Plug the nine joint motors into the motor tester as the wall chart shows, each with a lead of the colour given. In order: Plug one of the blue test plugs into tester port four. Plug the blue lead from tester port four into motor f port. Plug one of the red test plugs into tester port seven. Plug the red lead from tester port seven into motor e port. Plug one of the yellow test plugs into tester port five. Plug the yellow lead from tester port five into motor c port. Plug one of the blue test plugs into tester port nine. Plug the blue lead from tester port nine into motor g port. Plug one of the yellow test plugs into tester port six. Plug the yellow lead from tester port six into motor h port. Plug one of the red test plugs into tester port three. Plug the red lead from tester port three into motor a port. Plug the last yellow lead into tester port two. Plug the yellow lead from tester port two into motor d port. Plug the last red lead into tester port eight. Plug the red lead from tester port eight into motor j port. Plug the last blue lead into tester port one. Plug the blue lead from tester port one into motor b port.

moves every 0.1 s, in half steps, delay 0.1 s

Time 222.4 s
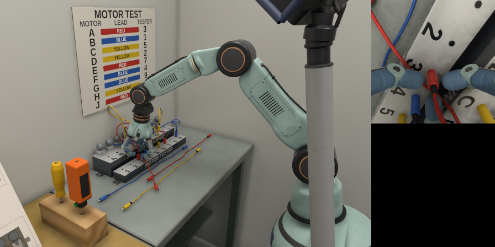C522 R459632501489599507415487552024t500480633i517510632m483510632e539532468

R523448484494522490500m501499500
R532448480489528486500
R542462473487530485500
R546478464485532484500
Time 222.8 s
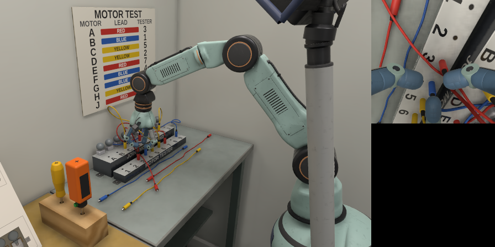C522 R464621498496600502423495564025t500480632i517510633m481511633e543528467

R539496450485532486500m501499500
R529508443485532486500
R524514436484532488500
R519518436483532490500
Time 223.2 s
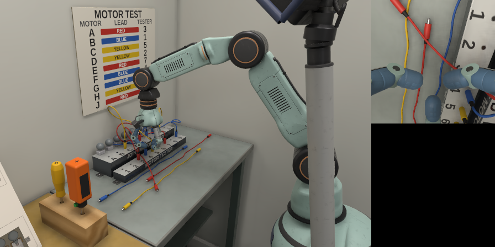C522 R473619485506599490444512582024t500480632i517510633m483510633e546525464

R519526442482532491500
R516534448482532491500
R514542458484530492500
R509548467483528494500
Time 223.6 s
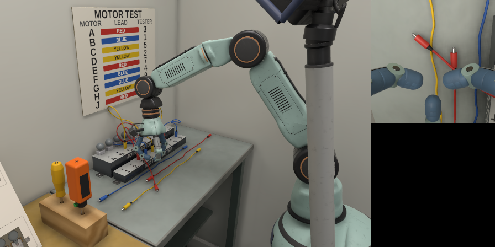C522 R477624474509597477464524590024t500480632i517510633m483510633e546525464

R509542477486522498500
R506528487492514498500
R503512495
hold
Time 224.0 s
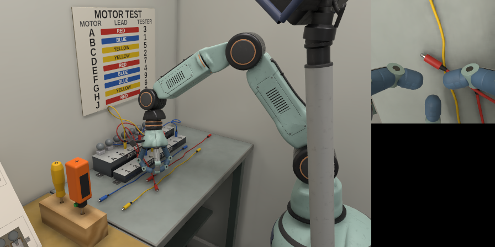C522 R479633468507594467480534592024t500480632i517510633m483510633e544527465

hold
R501516489497496501500
R501532480497492501500
R501536480500490500500
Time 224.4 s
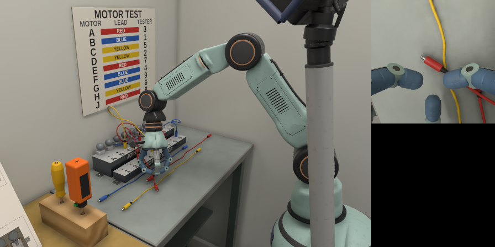C522 R479634467507594466479535591024t500480632i517510633m483510633e543528465

R501532483500492500500
R501528489500494500500
R503524499
R513514504
